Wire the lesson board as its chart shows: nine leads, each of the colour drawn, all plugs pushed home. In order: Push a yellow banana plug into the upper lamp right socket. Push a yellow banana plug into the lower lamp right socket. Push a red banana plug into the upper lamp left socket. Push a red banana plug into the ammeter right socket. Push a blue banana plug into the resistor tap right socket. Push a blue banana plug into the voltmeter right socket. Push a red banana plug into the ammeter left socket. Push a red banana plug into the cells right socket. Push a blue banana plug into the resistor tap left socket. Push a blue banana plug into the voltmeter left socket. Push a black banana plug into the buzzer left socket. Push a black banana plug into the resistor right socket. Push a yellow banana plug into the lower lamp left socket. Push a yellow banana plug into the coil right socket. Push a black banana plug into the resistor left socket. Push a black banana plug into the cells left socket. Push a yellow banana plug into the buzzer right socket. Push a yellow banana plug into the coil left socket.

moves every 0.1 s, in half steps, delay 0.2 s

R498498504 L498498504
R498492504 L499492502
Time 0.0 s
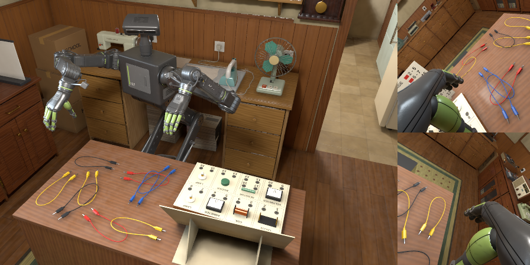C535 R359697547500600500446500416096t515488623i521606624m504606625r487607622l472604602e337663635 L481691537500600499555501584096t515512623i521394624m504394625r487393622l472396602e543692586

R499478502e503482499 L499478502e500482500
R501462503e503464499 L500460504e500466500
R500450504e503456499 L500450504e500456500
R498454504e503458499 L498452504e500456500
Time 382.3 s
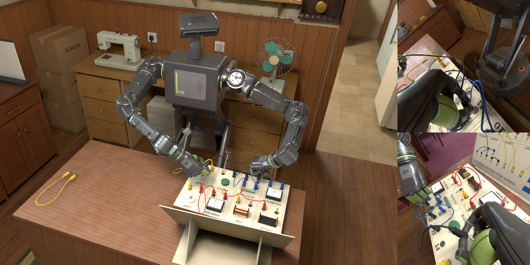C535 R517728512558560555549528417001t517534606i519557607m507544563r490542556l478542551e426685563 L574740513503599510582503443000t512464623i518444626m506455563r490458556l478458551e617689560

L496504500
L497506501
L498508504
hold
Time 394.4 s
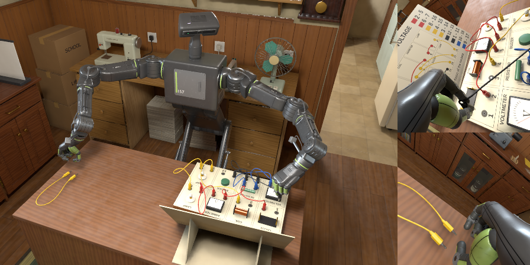C535 R359744534504600493407506535013t518527607i518566608m507543574r490540566l479539559e379670601 L587728471501600500591499542001t513465624i516445626m506455562r490457556l478458551e612681552

R487544505506516502500 L498544504
R496528505 L498518504
L498502506
hold
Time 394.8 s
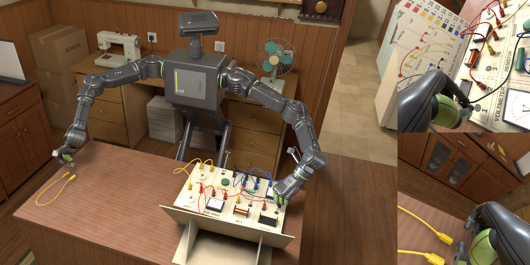C535 R355752534501600500414501550013t518527607i518566608m507543574r490540566l479539559e383676594 L587738471501600500591499542001t513465624i516445626m506455562r490457556l478458551e612684552

hold
hold
hold
hold
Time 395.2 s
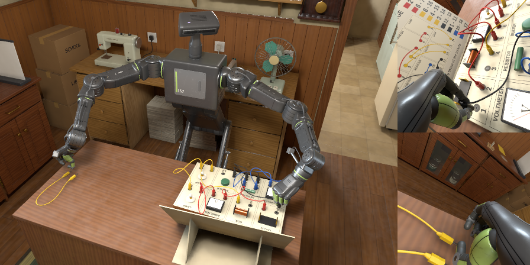C535 R355752534500600499414501550013t518527607i518566608m507543574r490540566l479539559e383676594 L587738471501600500591499542001t513465624i516445626m506455562r490457556l478458551e612684552

hold
hold
hold
L496502500504500502500
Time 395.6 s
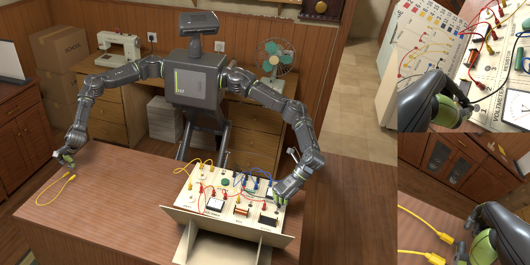C535 R355752534500600499413501550013t518527607i518566608m507543574r490540566l479539559e383676594 L587738471501600500591499542001t513465624i516445626m506455562r490457556l478458551e612684552

L491506500506500502500
L491506500
L497502501
L499502502
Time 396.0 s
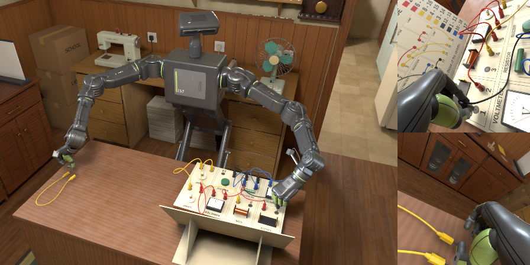C535 R355752534500600499413501550013t518527607i518566608m507543574r490540566l479539559e383676594 L586739471499600503591499542001t513465624i516445626m506455562r490457556l478458551e610685551

L499504502
L498504499
L498504499
L497506501
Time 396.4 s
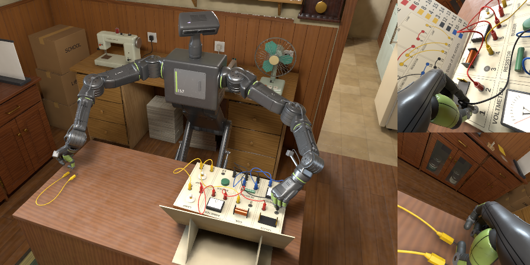C535 R355752534500600499413501550013t518527607i518566608m507543574r490540566l479539559e383676594 L586741470499600503591499542001t513465624i516445626m506455562r490457556l478458551e609686550

L498506504
L498502504
hold
hold
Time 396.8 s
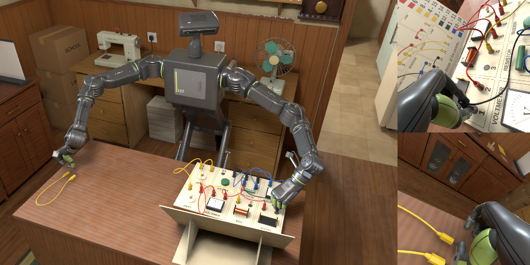C535 R355752534500600499413501550013t518527607i518566608m507543574r490540566l479539559e383676594 L585742470499600502591499542001t513465624i516445626m506455562r490457556l478458551e609686550

L499506502
L499514502t505474490i505527487
L501518503
L501518503
L501518503
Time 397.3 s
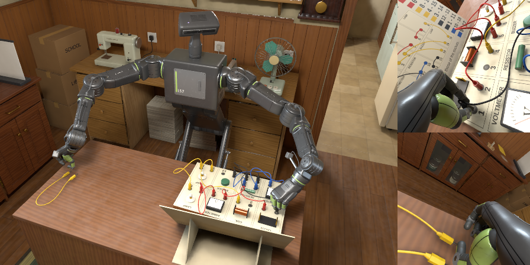C535 R355752535500600499413501550013t518527607i518566608m507543574r490540566l479539559e383676594 L585744470500600502591499542000t513465624i516445626m506455562r490457556l478458551e609687550

L503522503
L503526503
L501528503
L501522503
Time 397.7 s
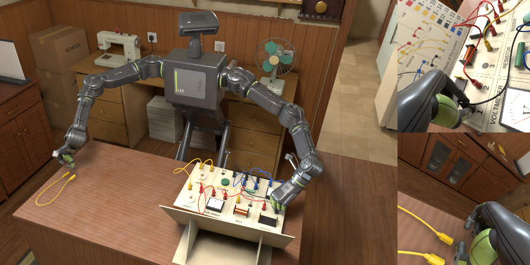C535 R355752535501600499413501550013t518527607i518566608m507543574r490540566l479539559e383676594 L585746470499600502591500542000t512465624i516445626m506455562r490457556l478458551e608688550

hold
hold
R520516515502500501500 L501512503
R532534531 L501502503t505475490i504525488
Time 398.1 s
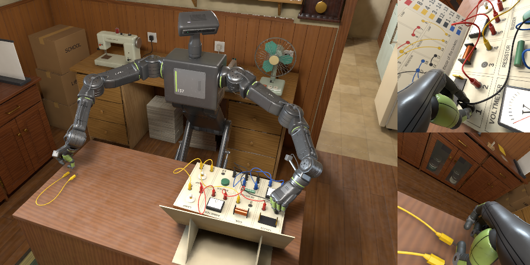C535 R355752535501600499413501550013t518527607i518566608m507543574r490540566l479539559e383676594 L585746470499600501591500542000t512465624i516445626m506455562r490457556l478458551e608688550

R525542528501500503500 L499498502t504482494i503517493m500500502r500501502l500501501
R512540512 L499496502t503495498i500502497m500501507r500501503l501501503
R496524489 Lt502504500i498491499r500502508l501503506
R483506473 Lt502506500i498490499m500502508r500501505l501502507
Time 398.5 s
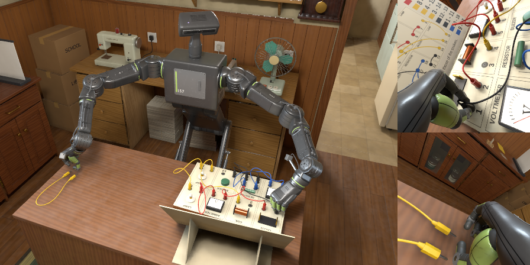C535 R359759539499600500414499550013t518527607i518566608m507543574r490540566l479539559e382679596 L586746470500600503591499542001t513466624i518445626m506455564r490458557l478459552e608688550

R479500467 Lt502506500i498491500m500501504
R480500470t500505500i500495500 L499492502i499496500m500501503r500500502l500500502
R487500484 L501474503t500501500m500500502l500500501
R495502496i501495500 L501452503r500500502
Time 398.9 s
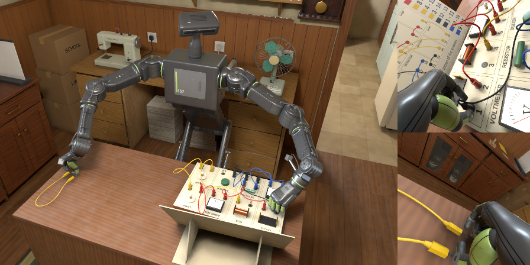C535 R356762533500600500414499550012t518528607i518566608m507543574r490540566l479539559e387683590 L585746470500600503591499542011t515472624i515434625m506457572r490459563l479461559e608688550

Ri501495500 L498434504m500499501r500500502
R498500504t500501500i501495500 L498426504
Rt500502500i500495500 L499436502e503474499
Rt500501499i500498499 L499454502
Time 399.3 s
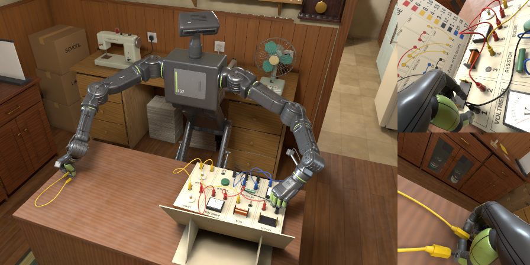C535 R355762531499600500414499550004t517532607i518559608m507543574r490540566l479539559e388683589 L586735470500600502591499542012t515472624i515434625m507457574r490459566l478461559e610683551

Rt501506496i501494496m500500498r500501498l500500498 L499474502
Rt501510494i502491494m500500497r500500497
Rt501511494i502490494m500500497r500500497l501500497
R499496502t501512495i502488494m500500497r500500497
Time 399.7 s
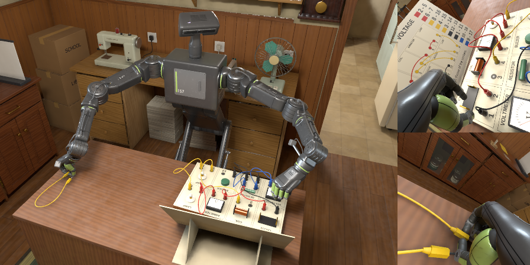C535 R355762532499600500413499550002t518533606i519557607m507544572r490541565l478539558e388683589 L586727470500600502591499542012t515472624i515434625m507456574r490459566l478461559e611681550

R499476502t501511495m500500497r500500497l501501498
R499456502m500500497r500500497l501501498e492470503
R498442504t501510495i502490495m500500497r500500497l500500498
R501438503t501508496i502492496m500500497l500500498
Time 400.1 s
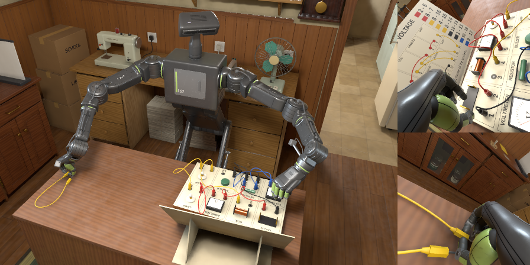C535 R355759531499600500413499550001t517534606i519556608m507544568r490540561l479540555e387680590 L586727470500600503591499542012t515472624i515434625m507456574r490459566l478461559e611681550

R501460503
R499486502t501509496i501491495m500501498r500501499l500501499
Rt501511495i501489493l500501499
hold
